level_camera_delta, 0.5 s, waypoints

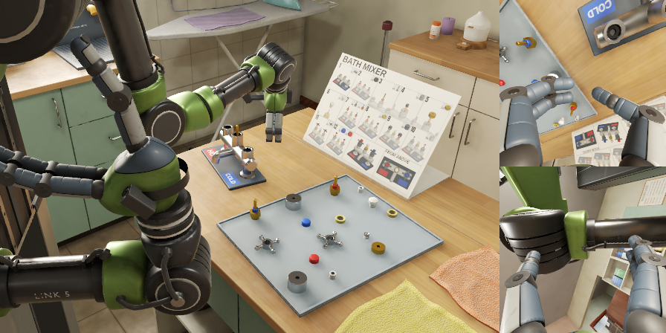R -192 203 421, -72 -69 -5, -69 72 -6, 126, tips 0 -75 146, 12 74 147, -12 74 147. L 65 652 1186, 0 100 -8, 9 8 99, 23, tips 0 21 130, 12 -19 130, -12 -20 131. Base. Camera 1666, 0 53 85, 100 0 0

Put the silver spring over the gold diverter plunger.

R500500500500500500500i500500500m500500500 L645532346505540498501t500501500i500500500m500499500 B500500500
